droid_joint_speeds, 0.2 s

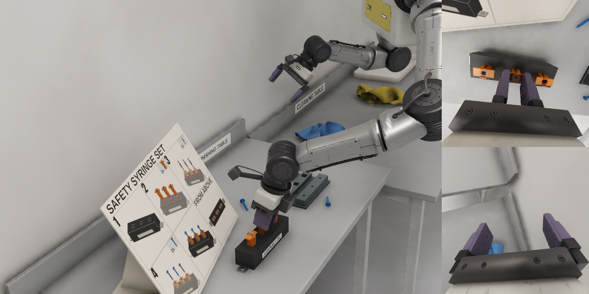R joints -28 17 -9 140 -3 -69 148, 314 -238 151, 67 0 -74, 58 -62 52, 94. L joints 30 60 -51 82 -107 56 -25, 499 457 83, 22 -18 -96, -61 -79 0, 23. Torso joints 560. Base. Camera 682 1614 837, -7 -90 -43, -99 10 -5

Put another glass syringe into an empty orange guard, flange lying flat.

[0.00, 0.00, 0.00, 0.00, 0.00, 0.00, 0.00, 0.00, -0.03, 0.11, 0.00, 0.52, -0.28, 0.10, 0.74, 0.67, 0.000, 0.000, 0.000, 0.00]
